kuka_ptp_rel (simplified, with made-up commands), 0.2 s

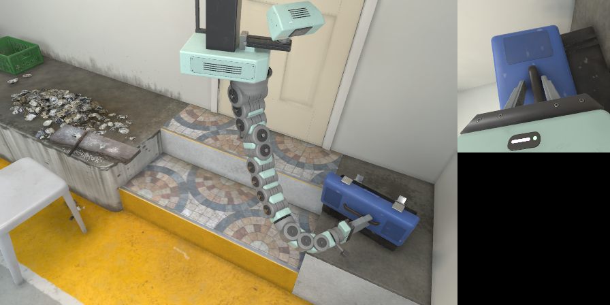R joints 44 11 3 8 106 -29 -21, 701 -175 633, 81 56 15, 8 14 -99, 40. Torso joints 30. Base. Camera 228 -1157 1734, -12 76 -64, 98 19 4

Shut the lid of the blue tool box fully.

PTP_REL {A1 -0.01, A2 -0.01, A3 -0.01, A4 0.04, A5 -0.04, A6 -0.01, A7 0.09}
GRIP(0.1)
